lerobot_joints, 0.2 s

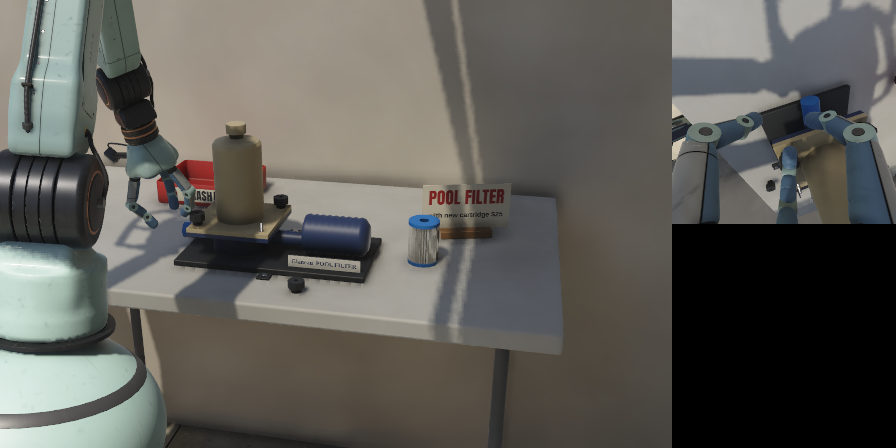R joints -27 14 125 -37 29 90, 374 138 850, 22 -13 -97, 82 -50 26, 49, tips 0 -36 147, 31 18 146, -18 19 143. Torso joints 192. Base. Camera -736 -735 1389, 83 41 -38, 44 -90 -1
{"j1.pos": -26.7, "j2.pos": 13.5, "j3.pos": 125.0, "j4.pos": -37.4, "j5.pos": 29.1, "j6.pos": 89.9, "grip.pos": 35, "thumb_x.pos": 0.0, "thumb_y.pos": -36.2, "thumb_z.pos": 146.6, "index_x.pos": 30.6, "index_y.pos": 17.7, "index_z.pos": 146.4, "middle_x.pos": -18.2, "middle_y.pos": 18.9, "middle_z.pos": 143.4, "t1.pos": 191.8, "forward.pos": 0.0, "left.pos": 0.0, "turn_left.pos": 0.0}

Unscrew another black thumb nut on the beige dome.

{"j1.pos": -25.4, "j2.pos": 12.3, "j3.pos": 127.2, "j4.pos": -37.8, "j5.pos": 27.9, "j6.pos": 89.7, "grip.pos": 36, "thumb_x.pos": 0.0, "thumb_y.pos": -36.7, "thumb_z.pos": 146.5, "index_x.pos": 31.0, "index_y.pos": 17.8, "index_z.pos": 146.1, "middle_x.pos": -25.7, "middle_y.pos": 17.2, "middle_z.pos": 145.9, "t1.pos": 191.8, "forward.pos": 0.0, "left.pos": -0.2, "turn_left.pos": 0.0}
